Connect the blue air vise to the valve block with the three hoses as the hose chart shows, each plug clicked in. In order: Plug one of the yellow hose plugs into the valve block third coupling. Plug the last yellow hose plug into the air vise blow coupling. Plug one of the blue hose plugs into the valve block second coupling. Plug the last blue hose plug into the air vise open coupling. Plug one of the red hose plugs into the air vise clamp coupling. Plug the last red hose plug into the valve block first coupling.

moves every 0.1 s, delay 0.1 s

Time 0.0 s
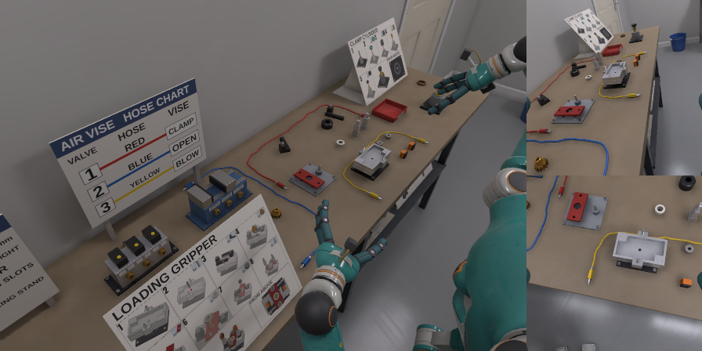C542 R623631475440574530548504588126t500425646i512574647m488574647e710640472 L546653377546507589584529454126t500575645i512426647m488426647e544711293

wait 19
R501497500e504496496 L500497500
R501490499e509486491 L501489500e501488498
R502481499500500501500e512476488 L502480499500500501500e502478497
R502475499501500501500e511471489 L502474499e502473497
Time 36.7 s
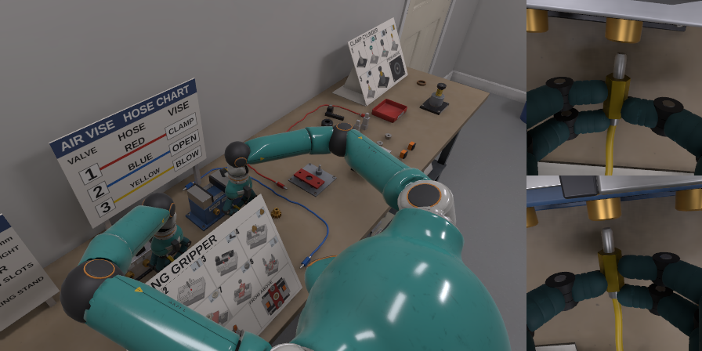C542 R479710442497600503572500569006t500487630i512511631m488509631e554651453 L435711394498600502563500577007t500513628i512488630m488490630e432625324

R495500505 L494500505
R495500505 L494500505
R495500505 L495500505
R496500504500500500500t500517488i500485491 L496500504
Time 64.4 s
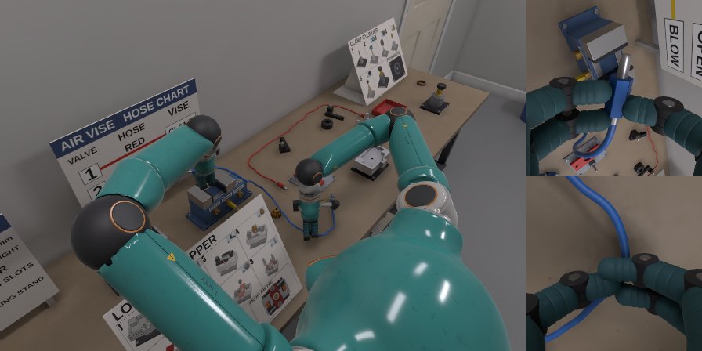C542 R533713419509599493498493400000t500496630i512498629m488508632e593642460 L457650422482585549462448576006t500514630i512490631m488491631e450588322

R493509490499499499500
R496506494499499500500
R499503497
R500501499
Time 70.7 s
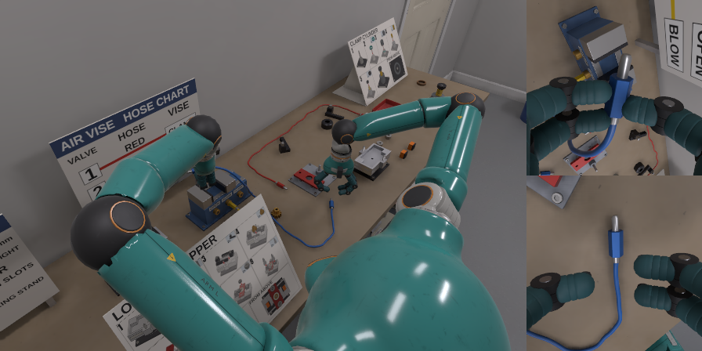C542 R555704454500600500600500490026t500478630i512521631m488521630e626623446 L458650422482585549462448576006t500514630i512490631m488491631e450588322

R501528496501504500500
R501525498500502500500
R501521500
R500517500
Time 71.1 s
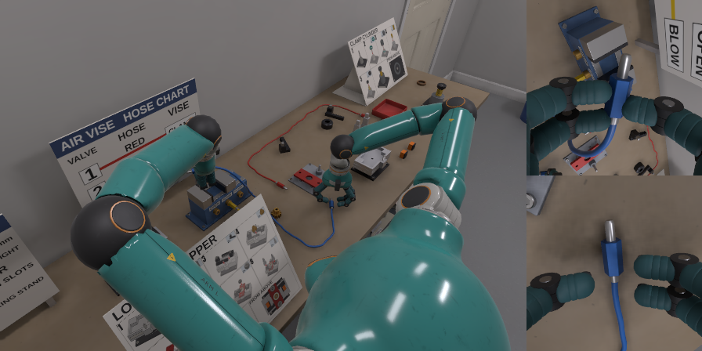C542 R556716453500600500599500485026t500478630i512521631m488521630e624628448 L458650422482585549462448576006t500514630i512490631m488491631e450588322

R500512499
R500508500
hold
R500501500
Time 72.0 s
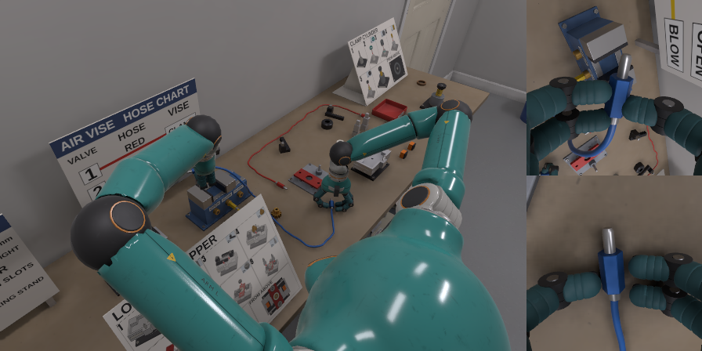C542 R556721453500600500599500485017t500483630i512517631m488517630e623631450 L458650422482585549462448576006t500514630i512490631m488491631e450588322

Rt500502500i500495500m500495500
Rt500498500i500500499m500495500
Ri500501500m500495500
Rt500503498i500496499m500498499
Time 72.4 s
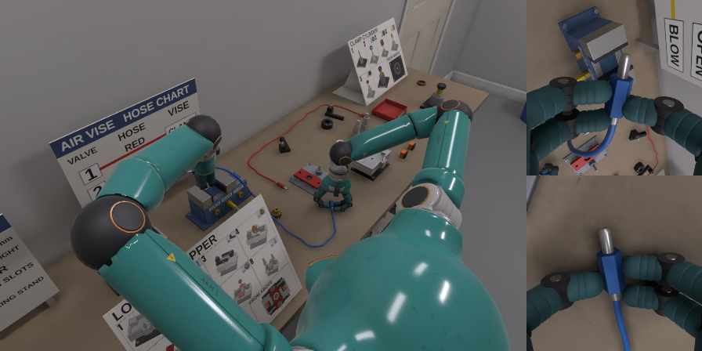C542 R556721453500600500599500485012t500484630i512513631m488512631e623630450 L458650422482585549462448576006t500514630i512490631m488491631e450588322

Rt500513493i500490495m500493495
Rt500519488i500484492m500488492
Rt500520487i500483490m500485491
hold
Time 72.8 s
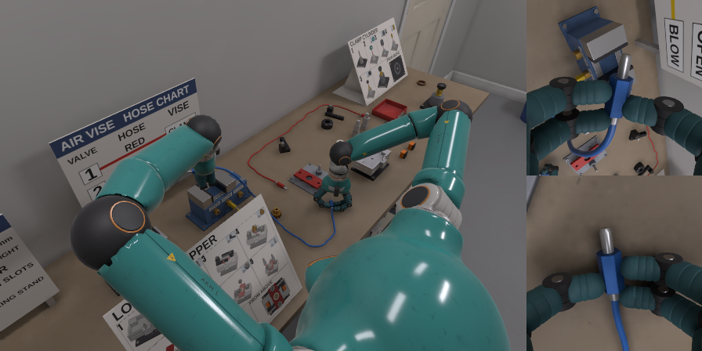C542 R556721453500600500599500485007t500487628i512512630m488510630e623630450 L458650422482585549462448576006t500514630i512490631m488491631e450588322

hold
Rm500485491
Rt500518488i500483491
hold
R500500500
R500494499 L496499497499501501500
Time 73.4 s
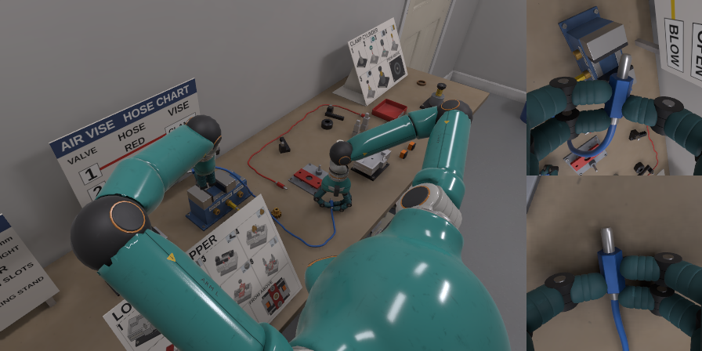C542 R556721453500600500599500485006t500487628i512512630m488510630e623630450 L458650422482585549462448576006t500514630i512490631m488491631e450588322

R499486497 L491498494499503503500
R497474495500498501500 L484496488498506506500
R495463493501497501500 L477494483497508508500
R493455494502497501500 L472493478497509510500
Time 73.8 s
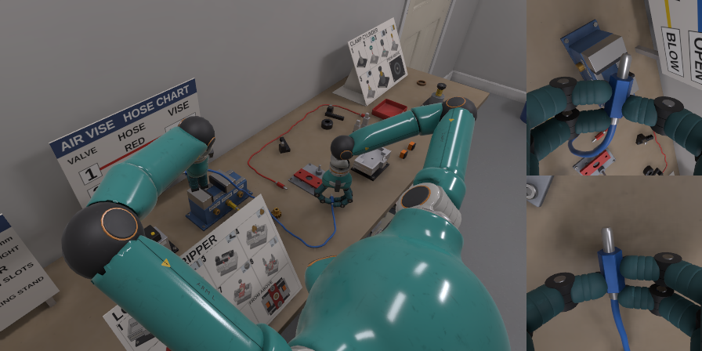C542 R555712451499600501599501487006t500487628i512511630m488509630e624628448 L452649418479585549471447580006t500514630i512490631m488491631e449588319

R490450495503497502500t500519487i500482490m500485491 L468493475496510511500
R487449497505496504500 L466494473495511512500
R485450500507496505500 L465497470494511512500
R485451502508497505500 L465500468493510511500e492504472
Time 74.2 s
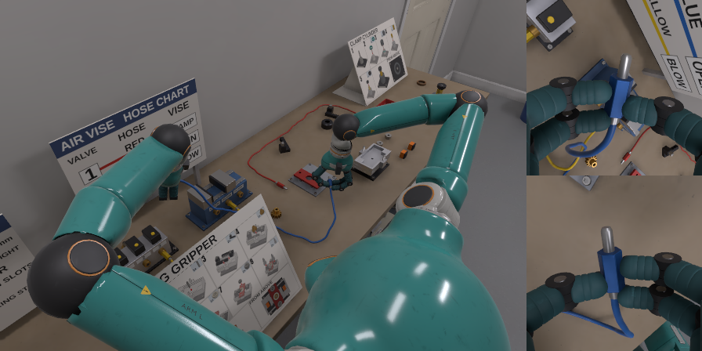C542 R550691450495600507600506493006t500487629i512511631m488509630e626621445 L438646407473584547493449586006t500514630i512490631m488491631e444589308

R483451502509496505500 L465502466492509509500e494503471
R480453503509495505500 L467504465492508508500
R475456505509495506500e484497508 L468508464492507507500
R468462507508493506500 L469512464491506506500
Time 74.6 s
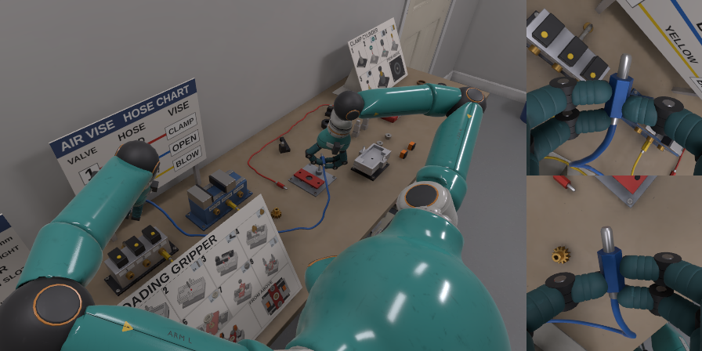C542 R542670451486597520599514501006t500487629i512511631m488509630e625619445 L423647392467584542511459591006t500514630i512490631m488491631e440591295

R461468509508491505500 L469511464491505505500
R456480511507491504500 L470512464491505505500
R453489513507490504500 L470512464491505505500
R451497514506489503500 L472513464491506505500
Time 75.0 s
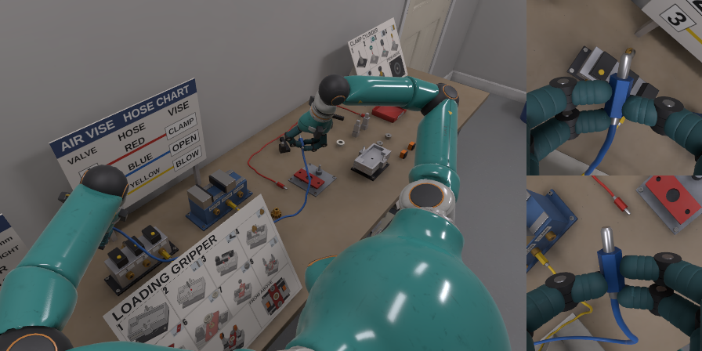C542 R524658456476593529597520516006t500487629i512511631m488509630e611620452 L409653376463587534522473594006t500514630i512490631m488491631e437596284

R451503513506489502500e460509511 L474514467491506504500e499508481
R451509512505489501500e461509508 L481517474490506501500e499506490
R452512509503489500500 L488521482490507498500e498504500
R458520502501488496500 L498527492489508495500e496504509
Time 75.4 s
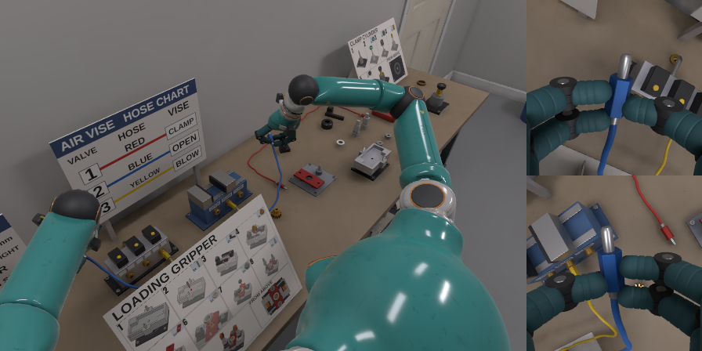C542 R502659462469590531592520533006t500487629i512511631m488509630e593625458 L399660363463589525532487594006t500514630i512490631m488491631e437600276

R467526494498488493500 L508528502489509493500
R477531486495489490500 L514531508489509491500
R485532482493490488500t500520485i500482489m500484490 L517530512491509489500
R488533480492490488500 L519532514491509489500
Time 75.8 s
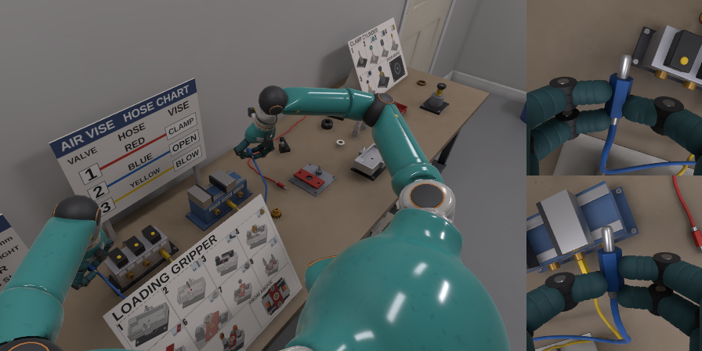C542 R489671458477595521587511548006t500487629i512511630m488509630e576630459 L403673364477596514544497590006t500514630i512490631m488491631e434602283

R487535478492490488500 L521533515492509489500
R485536475493490489500 L524534518493508490500
R482537471493490490500 L527534520495506493500
R480534468495492493500 L529532523498504496500e500507531
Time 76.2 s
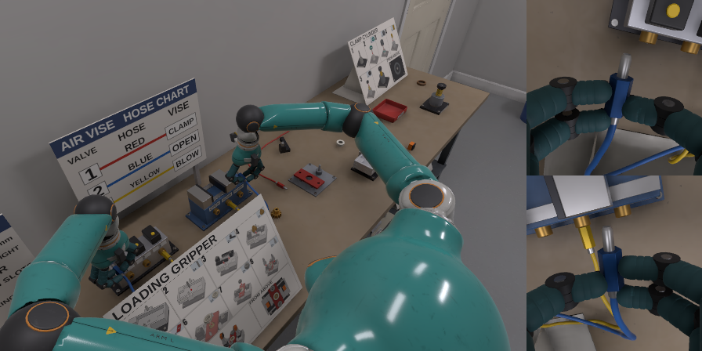C542 R483687448492599507580503560006t500487630i512511630m488509630e563637457 L413688371493600505555500583006t500514630i512490631m488491631e431607297

R479532466497493496500 L530529523e502505529
R480530470499495498500 L526527521500501500500
R483528476500496499500 L519527516
R488526485 L510525511
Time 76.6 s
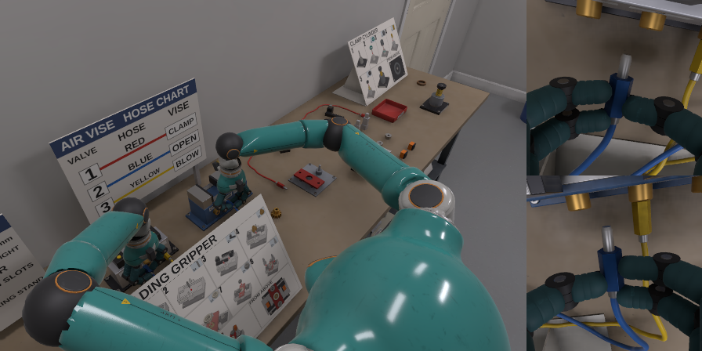C542 R474700435498600503574500567006t500487630i512511630m488509630e549644452 L425701380495600503558500582006t500514630i512490631m488491631e432611310

R493524493 L504522506501500500500
R496518498 L501516502
R499511500 L500510501
R500505500 L500505500
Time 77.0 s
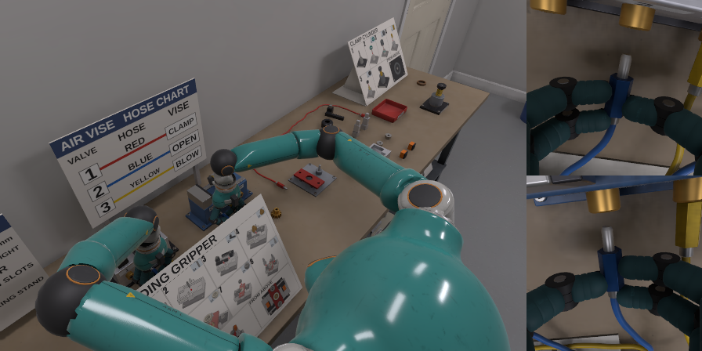C542 R471710432498600503573500568006t500487630i512511630m488509630e545650449 L427709383495600504557500582006t500514630i512490631m488491631e431615315

R500502500 L500502500
hold
hold
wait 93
R499500501499499500500 L499500502
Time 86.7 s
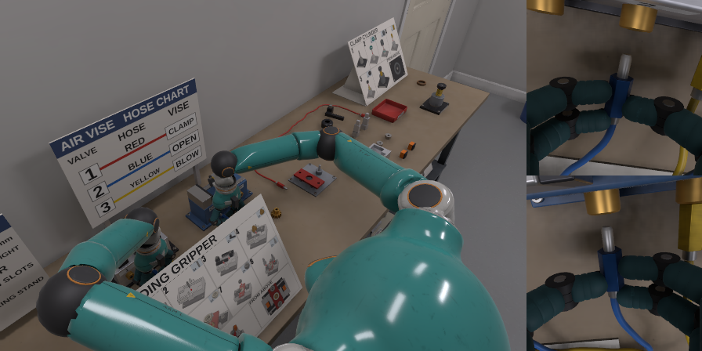C542 R471711432497600503573500568006t500487630i512511630m488509630e545650449 L427710383495600504558500582006t500514630i512490631m488491631e431616315

R499500501499498500500 L497500504
R499501502 L496500505
R498501502500499500500 L495499505500499500500
R497500503 L495500505
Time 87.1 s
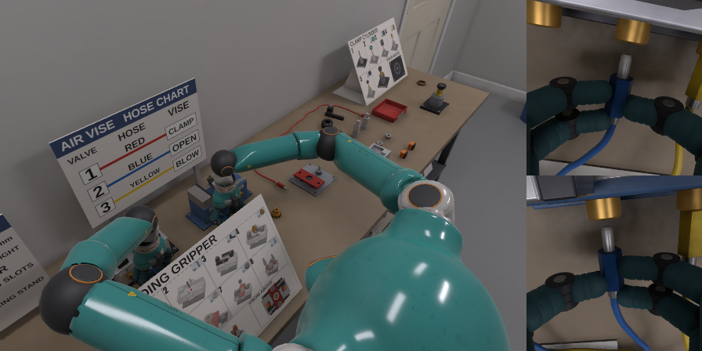C542 R471711432497600502572501570006t500487630i512511630m488509630e545651449 L425710384495600504557499582006t500514630i512490631m488491631e431617316

R495500504 L495500505
R494500505 L495500505
R495500505 L495500505
L496500504
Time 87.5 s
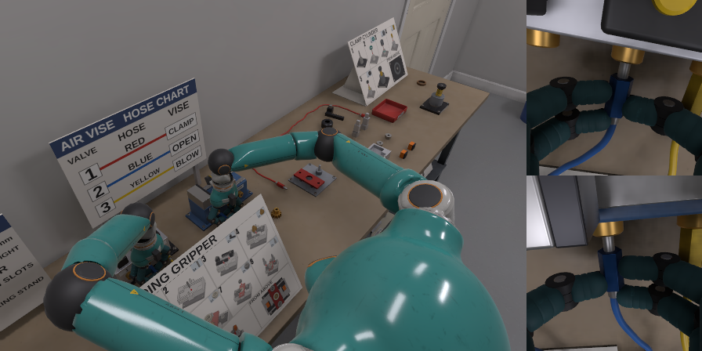C542 R469711434498600502571501570006t500487630i512511630m488509630e543651448 L424710386496600504557500582006t500514630i512490631m488491631e432618318

R497500503
hold
hold
R495500505 L494499505
R493500507 L492499507
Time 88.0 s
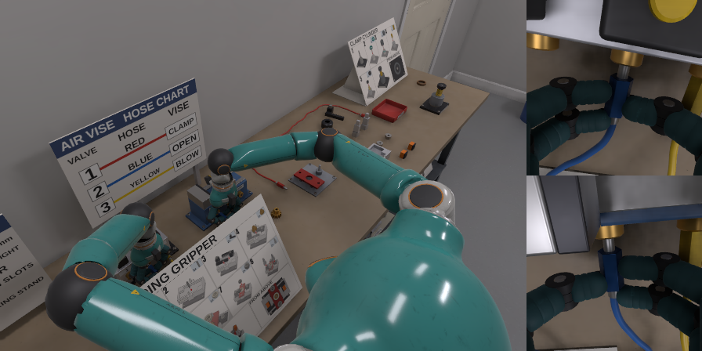C542 R469711434498600502571501570006t500487630i512511630m488509630e543651448 L423710386496600504557500582006t500514630i512490631m488491631e432619318

R492500507 L492500507
R492500508 L491499508i500519489m500518489
R491500509 L490500509
R490500510 L489500510
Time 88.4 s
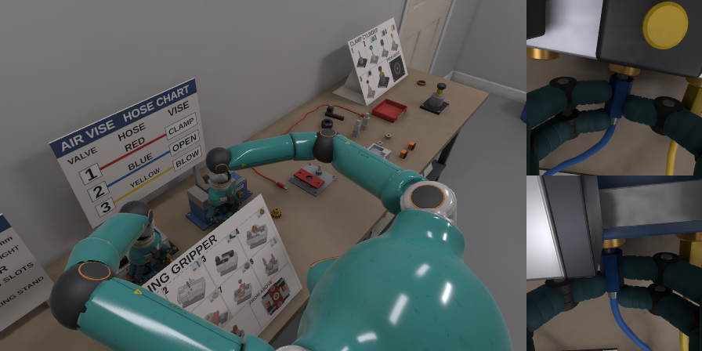C542 R467711435498600501571500570006t500487630i512511631m488508630e542651447 L422710387496600503557500582006t500514631i512490631m488491631e432620320

hold
L492500507
hold
hold
R497501504 L495500504
